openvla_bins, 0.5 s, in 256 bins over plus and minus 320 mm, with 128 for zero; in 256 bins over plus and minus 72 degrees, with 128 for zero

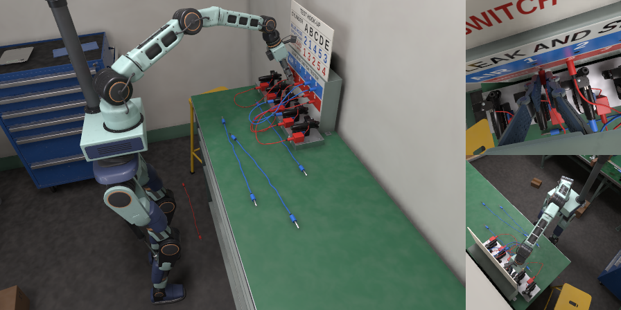R 264 -370 1624, 45 62 64, 23 61 -75, 12. Base. Camera 1772, -6 -77 -64

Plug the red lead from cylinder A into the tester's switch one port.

129 128 128 128 128 128 0 128 128 128
